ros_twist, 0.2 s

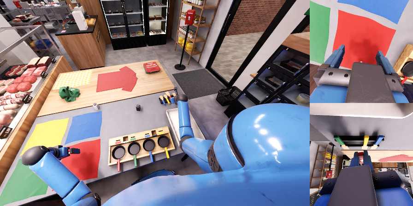R 653 -416 94, 67 -7 -74, -4 99 -14, 15. L 451 413 118, 26 0 -97, 0 -100 0, 94. Base. Camera 102 -28 820, 60 -23 -77, -36 -93 0

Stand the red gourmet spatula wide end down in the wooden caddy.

right_twist: {linear: {x: -0.049, y: 0.122, z: 0.079}, angular: {x: -0.46, y: 0.01, z: 0.45}}
right_gripper: {position: 0.000}
left_twist: {linear: {x: 0.000, y: 0.000, z: 0.000}, angular: {x: 0.00, y: 0.00, z: 0.00}}
left_gripper: {position: 0.094}
cmd_vel: {linear: {x: 0.000, y: 0.000}, angular: {z: 0.00}}
